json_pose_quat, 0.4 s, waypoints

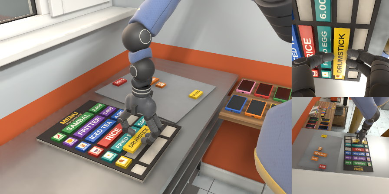R 279 -595 49, 5 -2 -100, -70 71 -5, 32, tips 0 -28 159, 15 26 160, -15 26 160. Base. Camera 494 177 661, -26 -83 -49, -95 30 0
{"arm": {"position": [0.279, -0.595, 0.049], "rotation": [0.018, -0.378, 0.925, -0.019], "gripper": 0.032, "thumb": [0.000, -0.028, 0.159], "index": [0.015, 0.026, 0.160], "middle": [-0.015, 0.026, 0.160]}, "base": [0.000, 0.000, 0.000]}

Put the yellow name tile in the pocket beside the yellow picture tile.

{"arm": {"position": [0.277, -0.595, 0.049], "rotation": [0.019, -0.378, 0.925, -0.019], "gripper": 0.017, "thumb": [0.000, -0.023, 0.157], "index": [0.015, 0.022, 0.159], "middle": [-0.015, 0.022, 0.158]}}
